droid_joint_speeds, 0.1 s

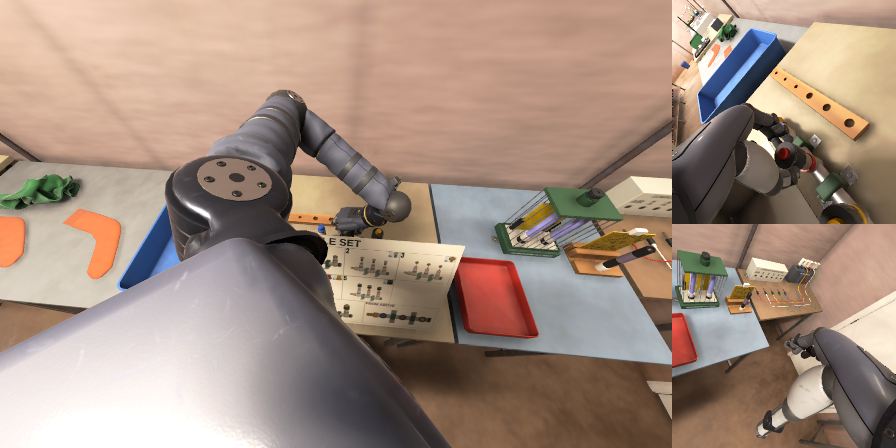R joints -2 119 20 113 104 -62 35, 475 -355 537, 0 0 -100, 100 0 0, 96, tips 15 -12 123, 21 106 124, 4 106 125, -13 107 122, -28 104 102. L joints 65 57 -104 116 68 -103 -168, 322 333 124, 0 0 -100, 57 -82 0, 30, tips 15 -23 124, 24 -68 125, 6 -69 125, -10 -43 56, -22 -42 51. Torso joints 888. Base. Head 57 58. Camera 88 57 735, 29 44 -85, 83 -55 0

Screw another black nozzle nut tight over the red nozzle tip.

[0.00, 0.00, 0.00, 0.00, 0.00, 0.00, 0.00, 0.00, 0.000, 0.000, 0.000, 0.000, 0.000, 0.000, 0.000, 0.000, 0.000, 0.000, 0.000, 0.000, 0.000, 0.000, 0.000, 0.06, -0.01, -0.04, -0.07, 0.15, 0.05, 0.14, 0.65, 0.000, 0.016, 0.000, -0.001, -0.014, 0.000, 0.000, -0.014, 0.000, 0.000, 0.000, 0.000, 0.000, 0.000, 0.000, 0.000, 0.000, 0.000, 0.00, 0.00, 0.00]
